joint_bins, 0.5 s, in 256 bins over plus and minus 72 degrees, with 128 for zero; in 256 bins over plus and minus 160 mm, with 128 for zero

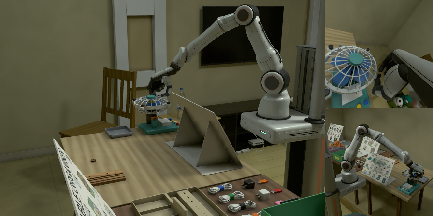R joints 52 21 106 37 22 -52, 521 -465 175, 11 4 -99, 77 -64 6, 14, tips 24 42 155, 25 92 157, 9 62 105, -14 57 93, -31 56 83. Torso joints 583. Base. Camera 1097 1403 631, -29 -92 -26, -95 31 -1

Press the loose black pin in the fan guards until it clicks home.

128 128 129 129 128 128 13 128 132 128 128 125 128 128 128 128 128 128 128 128 127 129 128 128 128 128
